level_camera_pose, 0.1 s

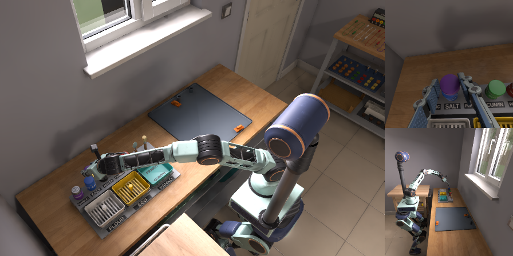R -411 1159 750, -57 72 40, 57 -1 82, 43. Base. Camera 1364, 3 76 65, 100 -4 0
R397790437443572540557499582043 B500500500

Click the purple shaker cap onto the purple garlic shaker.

R387793429439572533548500588033
